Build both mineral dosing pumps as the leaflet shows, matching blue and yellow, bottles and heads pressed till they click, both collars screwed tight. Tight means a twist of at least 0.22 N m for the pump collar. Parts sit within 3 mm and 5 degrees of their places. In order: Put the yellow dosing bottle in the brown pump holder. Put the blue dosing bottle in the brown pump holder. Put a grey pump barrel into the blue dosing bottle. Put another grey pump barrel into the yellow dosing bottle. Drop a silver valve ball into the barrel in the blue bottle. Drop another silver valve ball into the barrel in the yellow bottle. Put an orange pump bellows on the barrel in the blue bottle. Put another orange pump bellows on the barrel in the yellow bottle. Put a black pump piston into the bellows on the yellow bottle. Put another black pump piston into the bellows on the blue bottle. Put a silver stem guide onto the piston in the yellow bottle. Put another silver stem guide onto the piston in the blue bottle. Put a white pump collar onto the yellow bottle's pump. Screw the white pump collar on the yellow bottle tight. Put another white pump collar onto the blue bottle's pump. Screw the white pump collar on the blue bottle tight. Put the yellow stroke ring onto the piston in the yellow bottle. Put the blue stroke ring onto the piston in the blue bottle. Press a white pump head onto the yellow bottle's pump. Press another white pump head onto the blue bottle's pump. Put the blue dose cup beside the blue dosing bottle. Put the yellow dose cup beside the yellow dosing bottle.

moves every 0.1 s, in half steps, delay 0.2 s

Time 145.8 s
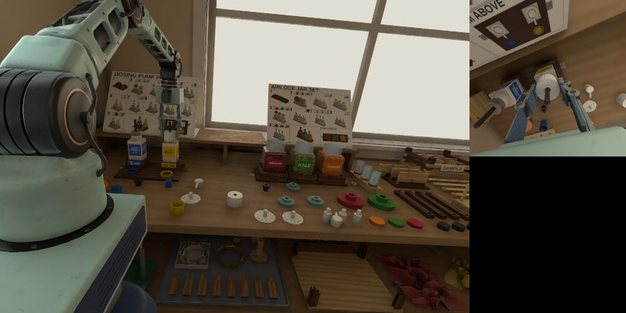C521 R441565483499600499598501481050e434473399

R500500500500600496500
R500500500498600496500
R500500500498602496500e470514502
R500500500498602496500
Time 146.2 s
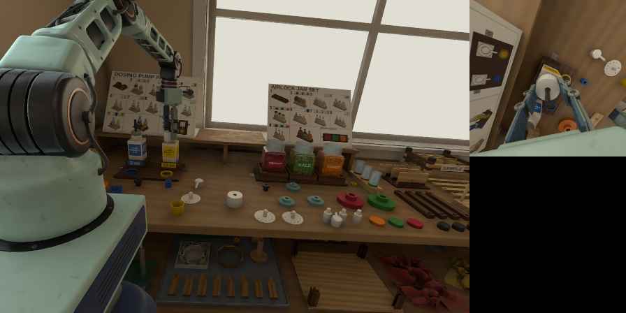C521 R441565483498600500557501418050e431473399

R500500500498600496500
R500500500498600498500
R500500500498600498500
R500500500498602500500
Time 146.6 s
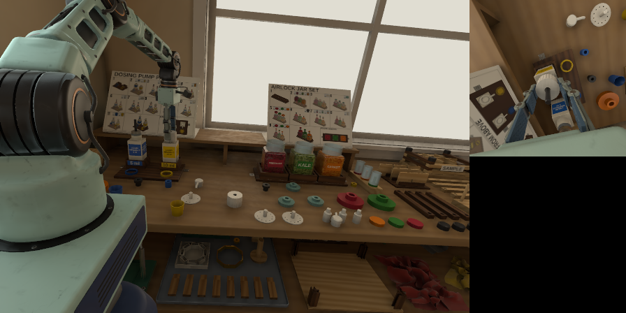C521 R441565483499600501483501401050e425475399

R500498500498600500500
R500498500500592500500
R500498498500578500500
R500498500500548500500
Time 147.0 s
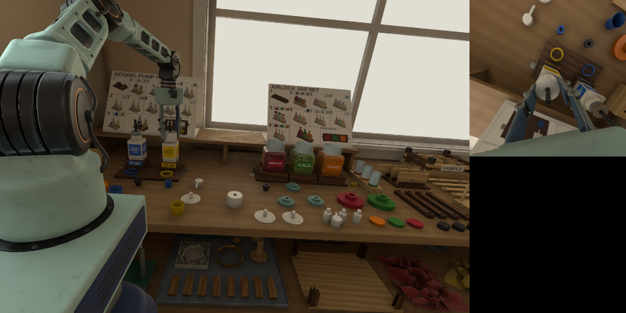C521 R441566483500600501420500440050e421477400

hold
hold
hold
hold
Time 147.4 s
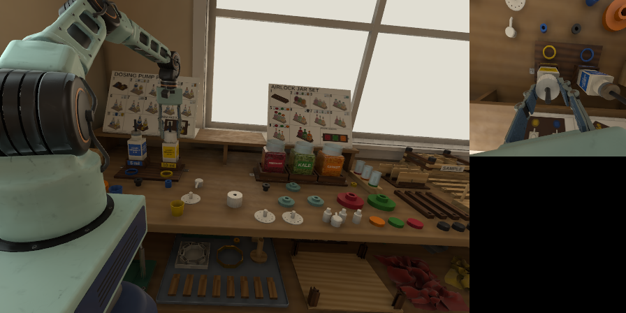C521 R441566483500600500406500466050e420479400

hold
R500496498
hold
hold
R500496498500500500512
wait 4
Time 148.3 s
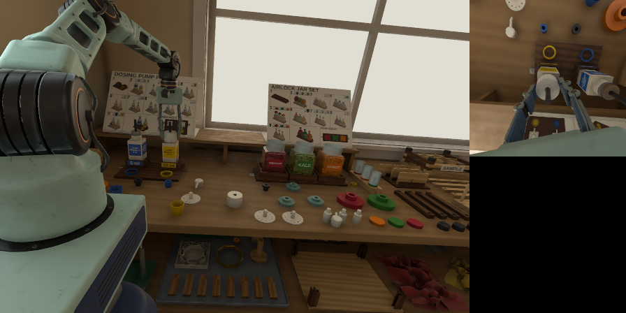C521 R441565483500600501406500466057e420478400

hold
R500500500500484500500
R500500500498456500500
R500500500498428500500
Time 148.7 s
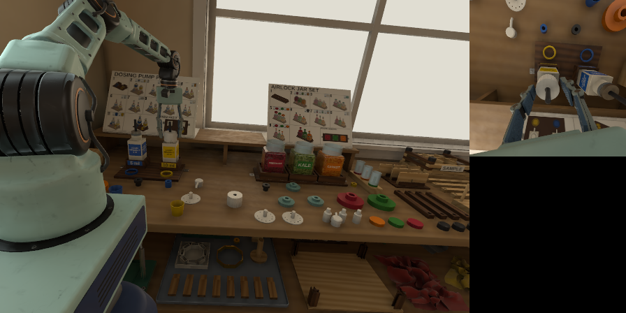C521 R441565483500600500406500466062e420478400

R500500502500410502500
R500500500500404502500e510494499
R500500500500400500500
R498502500500398500500
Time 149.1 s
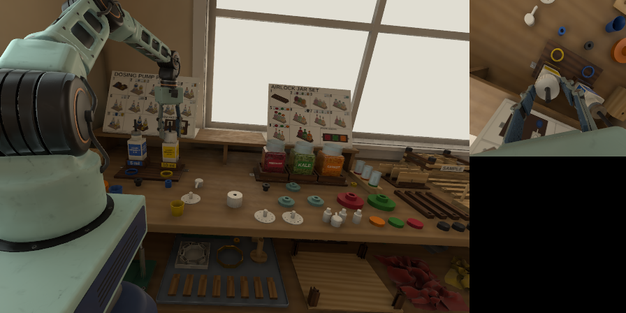C521 R441565483500600500434500425062e423477400

R502500500498400500500
R502500500498400502500
R500500500500400502500
R500500500500398500500
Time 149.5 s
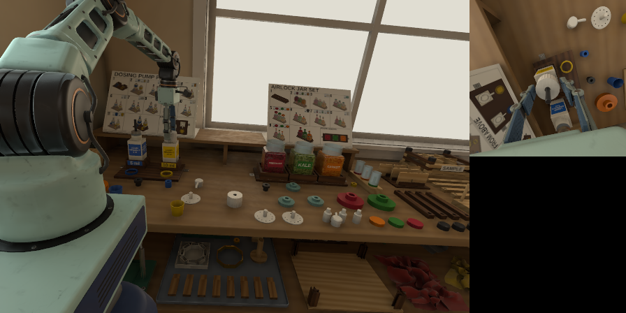C521 R441565483500600500505500400062e426476399

R498498500500400500500
R500500500498400502500
R500500500498400502500
R500500500500400500500
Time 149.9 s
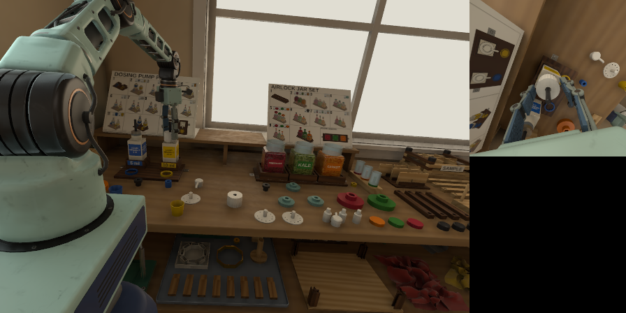C521 R441565483500600500574500432062e430473399

R500500500500400500500
R500500500498398500500
R500500500500400502500
R500500500500402502500
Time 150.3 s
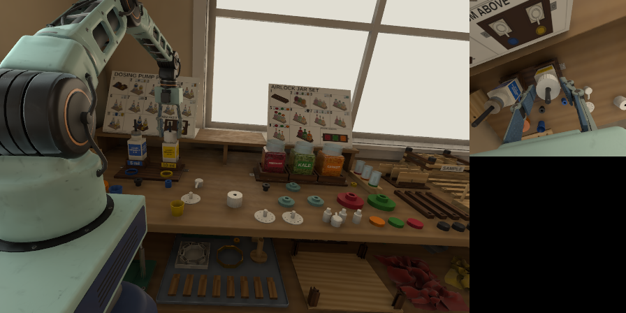C521 R441565483500600500600500503062e435472399

R502498500500402500500e512498499
R500500500498400500500
R500502500498400500500
R500502500500400502500
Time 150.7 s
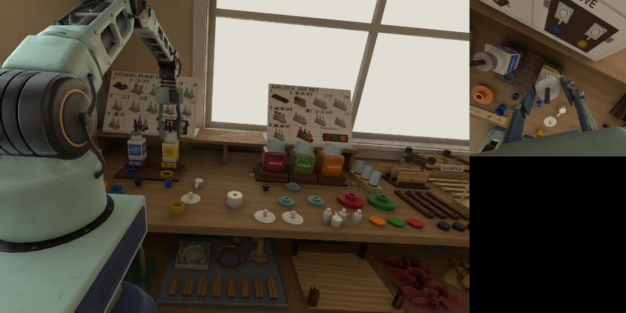C521 R441565483500600500569500572062e439472399

R500500500500400502500
R500498500500400500500
R500500500500400500500
R500500500500400500500
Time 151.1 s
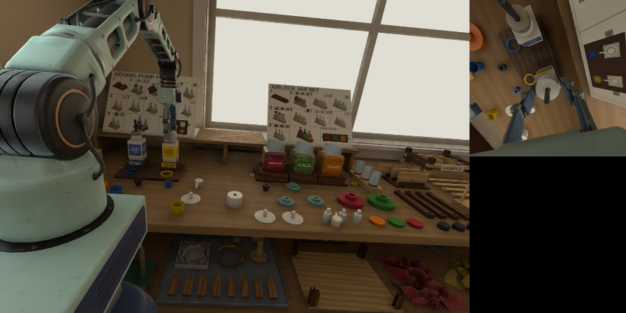C521 R441565483500600500500500600062e443472399

R500500500500400500500
R500500500500406502500
R500500500498414502500
R500500502500436500500
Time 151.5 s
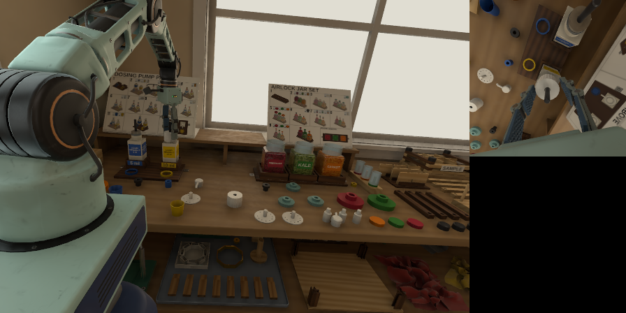C521 R441565483501600500429500571062e448472399

R500500502500470500500
hold
hold
hold
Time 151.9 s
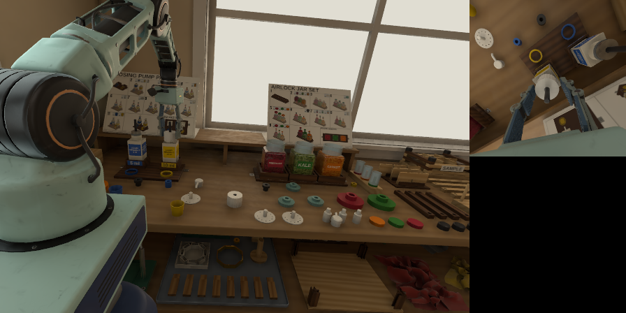C521 R441565483500600500405500531062e450473399

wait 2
R500502498
hold
R500502500
hold
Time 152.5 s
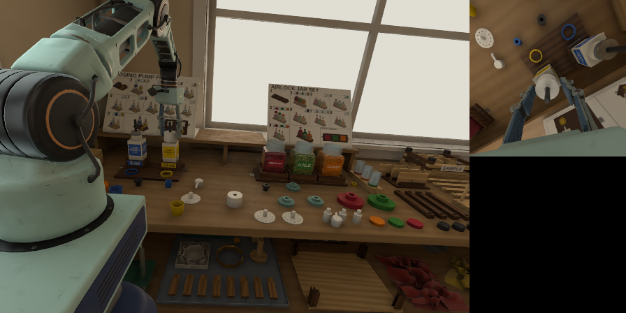C521 R441565483500600500405500531062e451473399

hold
R500500500500500500460
R500500500500500500460
R500500500500500500460
R498500500500500500460
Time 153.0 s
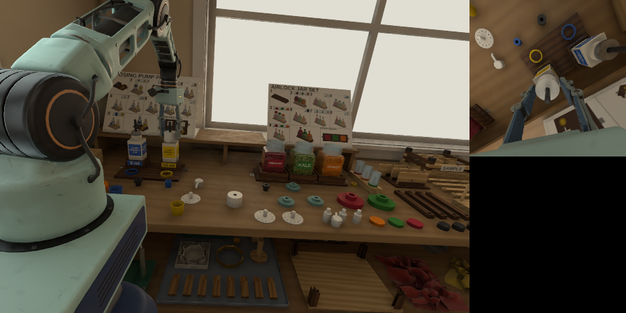C521 R441566483500600500405500532055e451473399

R498500500500500500490
R498500500500500500490
R498500500500504500490
R498500500500530500500
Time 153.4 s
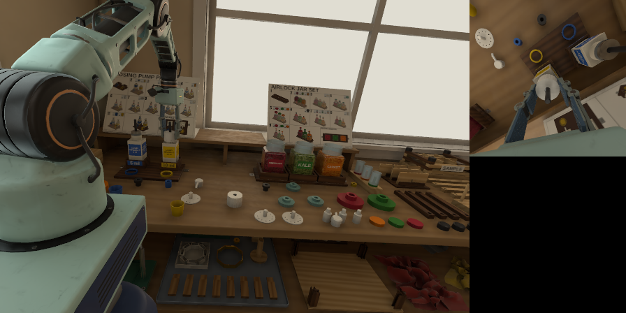C521 R441565483500600500405500532050e450473399

R498500500500558500500
R498500500502580500500
R498500500502592498500
R498500500500598498500
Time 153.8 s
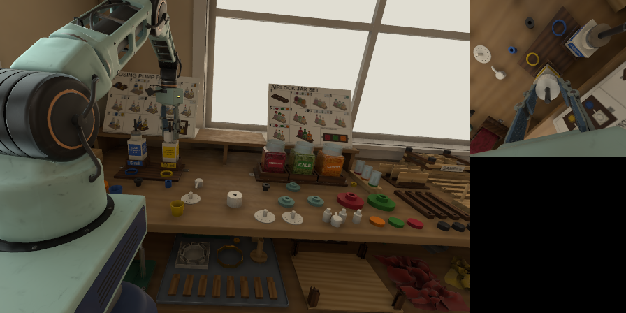C521 R441566483500600500419500558050e449473399

R498500500500598500500
R498500500502600500500e472496501
R498500500500600498500
R498500500500598498500
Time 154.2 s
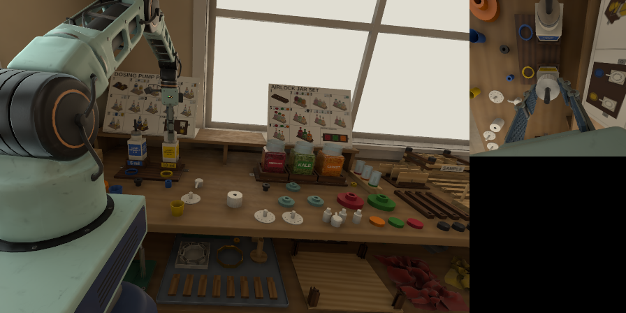C521 R441566483500600500481500598050e445472399

R498500500502598498500
R498500500502600498500
R498500500502600498500
R498500500500600498500
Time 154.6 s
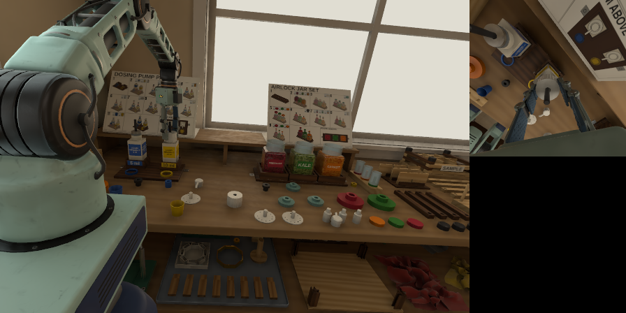C521 R441566483500600500553501585050e440472399

R498500500500596498500
R498500500500596496500
R498500500500598496500
R500500500500600496500
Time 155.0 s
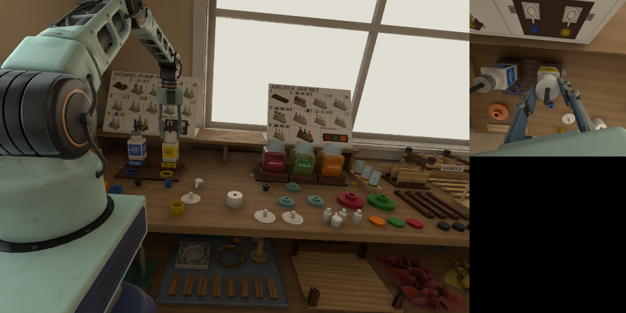C521 R441566483499600500597501525050e436473399

R500500500500596496500
R500500500500588496500
R500500500498576496500
R500500500498564496500
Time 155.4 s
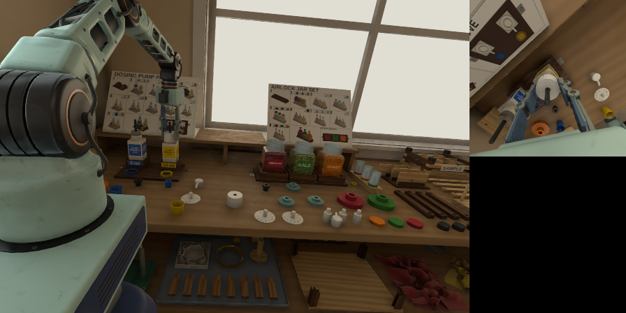C521 R441566483498600500588501453050e433473399

R500500500498554496500
R500500500498546496500
R500498500498538498500
R500498500498532498500
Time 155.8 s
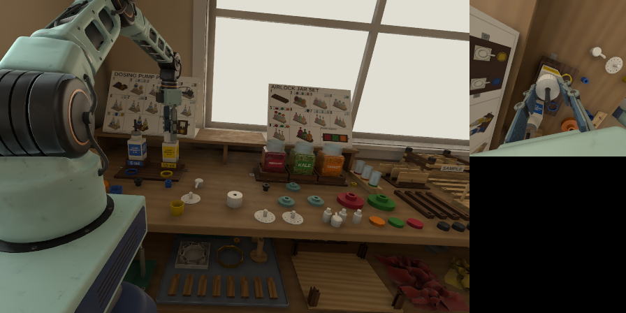C521 R441566483499600501557501418050e430474399

R500498500498528498500
R500500500498524498500
R500500500498520498500
R500500500498512500500
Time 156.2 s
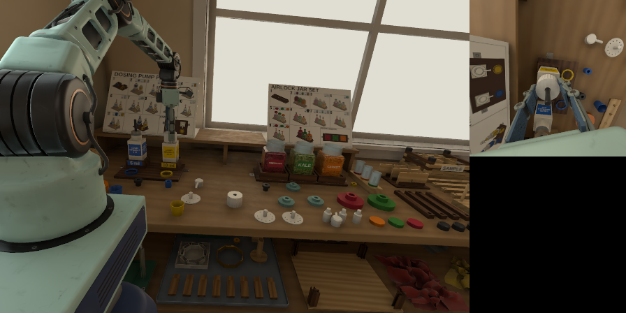C521 R441566483499600501537501407050e428474399

R500498500498506500500
hold
hold
R500498500498504500519
hold
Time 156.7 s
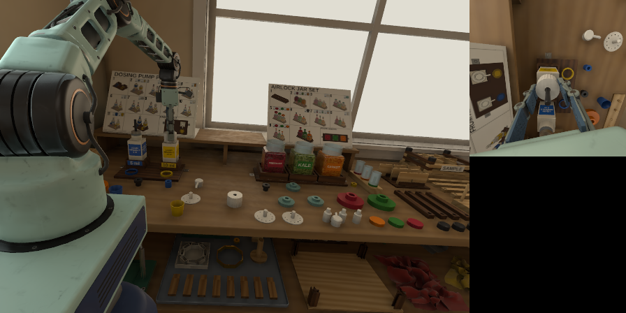C521 R441566483500600501531501405050e428474399

hold
R500502500498500500500
R500502500
hold
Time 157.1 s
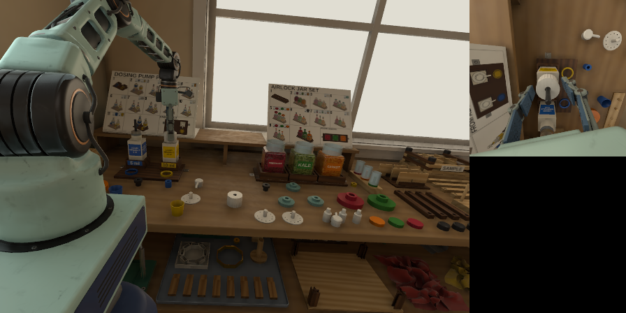C521 R441566483500600500529501404069e428474399

R500490500
R500470500
R500442500
R502414498500496500500
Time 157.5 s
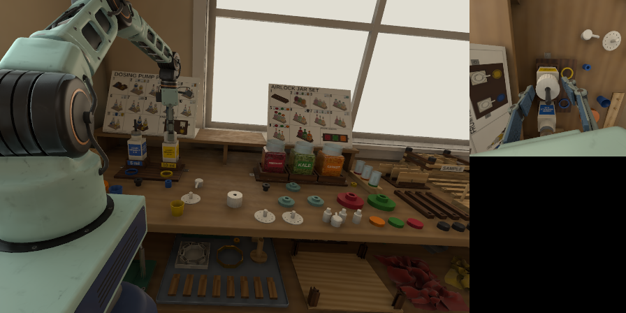C521 R441565483500600500530500404069e428475399

R516406486500486500500e506464481
R538418464498472500500
R559454446498464500500
R576498432498462500500
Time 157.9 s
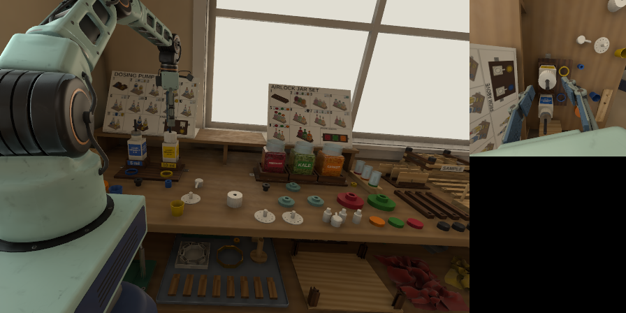C521 R442549482500600500534500406069e429469396

R583530425498462500500
R581546427498460500500
R579550429500460500500
R579552429500462500500
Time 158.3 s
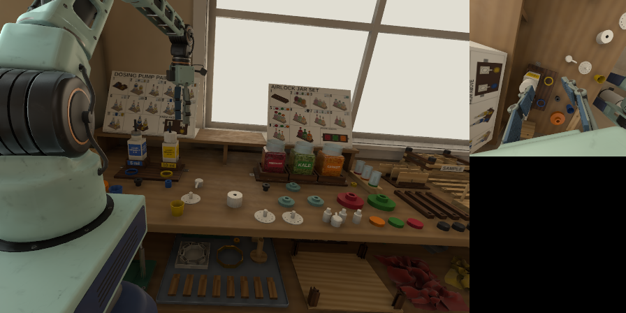C521 R458546468500600500559500419069e434456387

R579552429498462500500
R579554429498460500500
R579554429498460500500
R577552428498462500500
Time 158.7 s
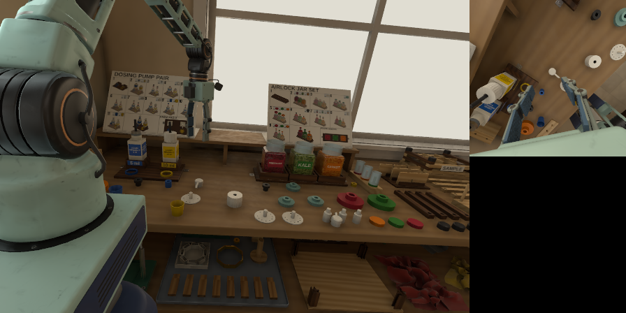C521 R476558453500600500580500441069e442450381

R577552430500462500500
R579552429500460500500
R577552430500462500500
R572554434500464500500
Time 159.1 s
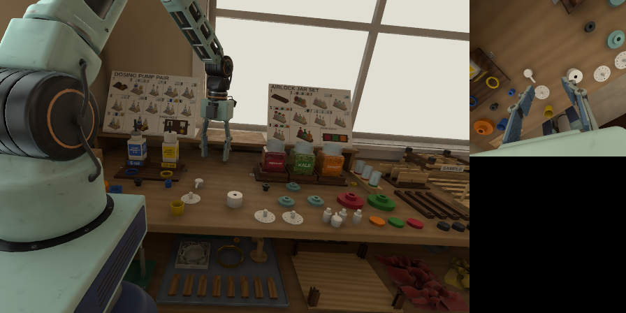C521 R493570437500600500594500467069e453449378

R556550448500468500500
R532542469500478500500
R514528487500488500500
R504514496498494498500
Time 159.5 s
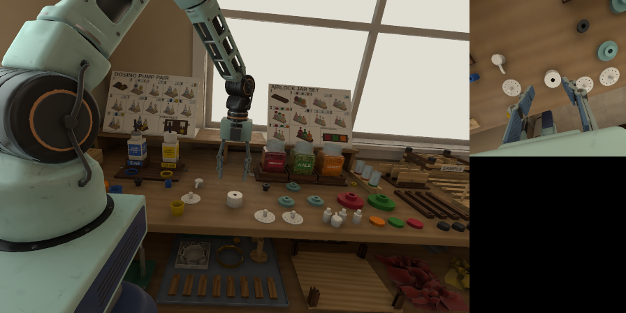C521 R509581424500600500600500494069e466451377

hold
hold
hold
R500514500
